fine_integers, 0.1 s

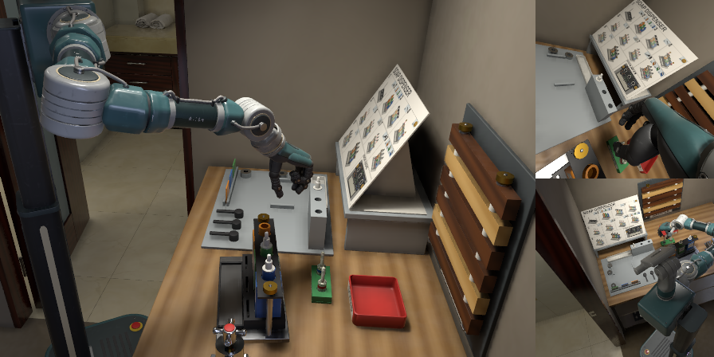R 417 -473 218, 2 0 -100, 99 11 1, 30, tips 15 24 124, 23 70 125, 7 69 125, -10 40 66, -21 39 59. Base. Camera -57 -1292 750, 40 78 -47, 89 -45 2
41707,-47306,21790,20917,23267,131,2989,1480,2446,12410,2330,6951,12526,654,6920,12499,-970,4009,6582,-2149,3904,5931,0,0,0

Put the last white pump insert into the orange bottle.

46357,-43478,21294,17925,25668,157,3028,1550,2405,12410,2328,6958,12524,653,6981,12500,-972,4016,6559,-2130,3913,5930,-6,-8,-1
